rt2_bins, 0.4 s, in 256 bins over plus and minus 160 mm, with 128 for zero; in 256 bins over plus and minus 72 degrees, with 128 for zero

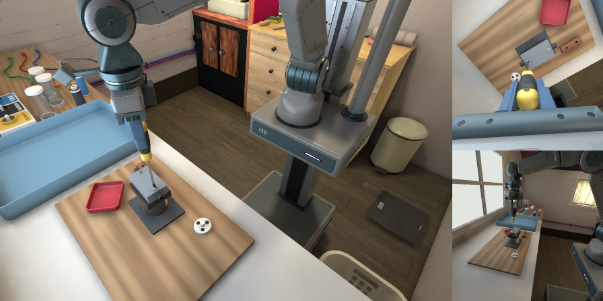R 617 -69 291, 1 1 -100, -50 -86 -1, 29. Camera 793 328 616, -54 -50 -67, -68 74 0

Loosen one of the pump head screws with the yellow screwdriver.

0 128 128 132 128 128 128 209
